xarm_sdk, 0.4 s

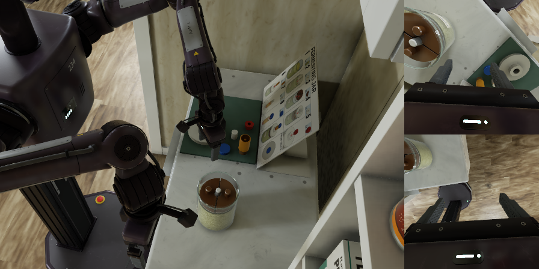R 445 -296 366, 0 0 -100, 0 -100 0, 110. L 490 81 202, 0 0 -100, -62 78 0, 76. Base. Camera 607 -571 1095, -13 61 -78, 97 24 2
right.set_servo_cartesian([445.4, -296.2, 366.5, -180.0, 0.1, 0.0])
right.set_gripper_position(850)
left.set_servo_cartesian([489.8, 80.9, 201.9, -179.8, 0.0, -141.7])
left.set_gripper_position(585)
base.move(0.0, 0.0, 0.0)

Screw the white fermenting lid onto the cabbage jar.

right.set_servo_cartesian([445.3, -296.0, 366.6, -180.0, 0.1, 0.0])
left.set_servo_cartesian([462.4, 185.6, 159.4, -180.3, -0.1, -100.3])
base.move(-0.1, 0.0, 0.0)
